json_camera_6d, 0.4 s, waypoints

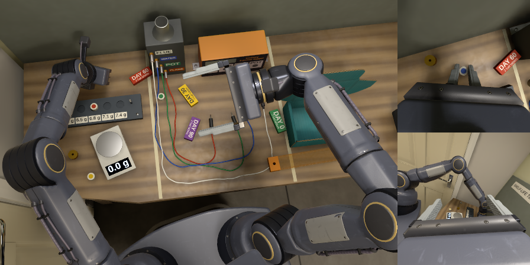R -4 -58 780, -96 25 10, -26 -95 -17, 110. L -303 -187 1191, 11 -17 98, 97 23 -7, 21. Base. Camera 1965, 0 -27 -96
{"right": {"position": [-0.004, -0.058, 0.780], "rotation": [-0.056, 0.192, -0.980, -0.261, -0.950, -0.171], "gripper": 0.110}, "left": {"position": [-0.303, -0.187, 1.191], "rotation": [0.217, -0.957, -0.194, 0.970, 0.234, -0.071], "gripper": 0.021}, "base": [0.000, 0.000, 0.000]}

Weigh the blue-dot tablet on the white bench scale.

{"right": {"position": [-0.004, -0.058, 0.779], "rotation": [-0.056, 0.193, -0.980, -0.261, -0.950, -0.172], "gripper": 0.110}, "left": {"position": [-0.295, -0.159, 1.120], "rotation": [0.232, -0.953, -0.196, 0.965, 0.251, -0.074], "gripper": 0.018}, "base": [0.000, 0.000, 0.000]}
